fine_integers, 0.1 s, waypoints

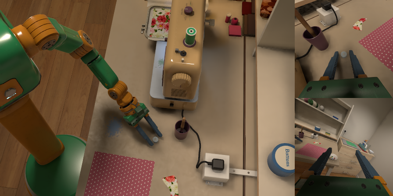R 234 -248 324, 84 54 -7, 53 -77 35, 80. L 340 347 17, 75 12 -65, 15 -99 0, 35. Camera 678 64 1236, -36 27 -90, 61 79 -1
23422,-24793,32391,-19630,-9915,-20356,8000,34045,34733,1746,-27893,-2099,-12800,3512

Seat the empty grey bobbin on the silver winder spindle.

23441,-24732,32364,-19624,-9908,-20363,8000,34088,34861,1351,-27941,-2018,-12725,3512
